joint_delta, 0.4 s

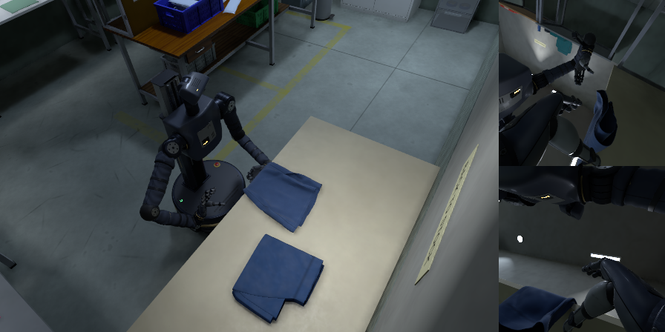R joints 48 65 -114 102 -133 -104 150, 357 -218 699, 70 64 32, -42 0 91, 96, tips 15 -11 123, 21 103 125, 3 104 125, -13 105 122, -28 103 103. L joints -2 13 -15 88 -42 74 -37, 441 43 636, 66 -49 57, 65 76 -9, 96, tips 15 10 124, 21 -104 125, 4 -104 125, -13 -105 122, -27 -100 105. Torso joints 406. Base. Camera 1153 -858 2147, -42 48 -77, 80 59 -7

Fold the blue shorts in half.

Rt500500501i500501500m500500500r500500499l500500500 L505499498502495494501499t500499501i500501500m500500500l499497498 B500500500
